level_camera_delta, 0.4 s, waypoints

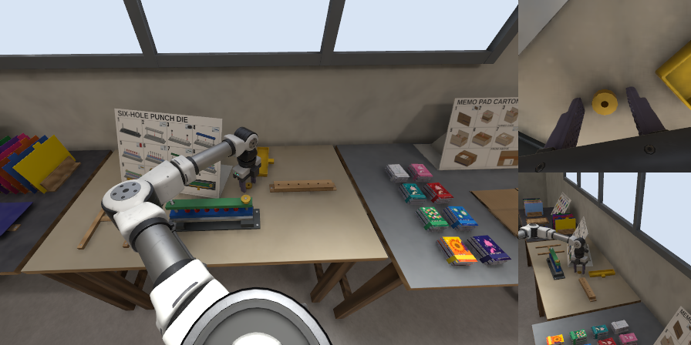R -43 596 527, 1 100 0, 61 0 79, 53. Base. Camera 611, 0 71 71, 100 0 0

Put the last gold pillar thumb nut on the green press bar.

R500500500500500500460 B500500500
